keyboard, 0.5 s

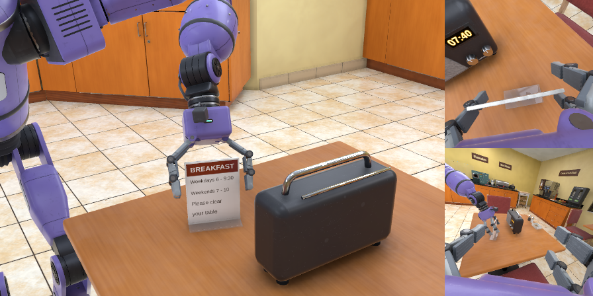R -396 234 680, 99 15 8, 8 2 -100, 128. L -32 476 849, 9 83 -55, -99 0 -16, 127. Camera 553, -1 41 91, 100 3 0

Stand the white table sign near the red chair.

L> x63
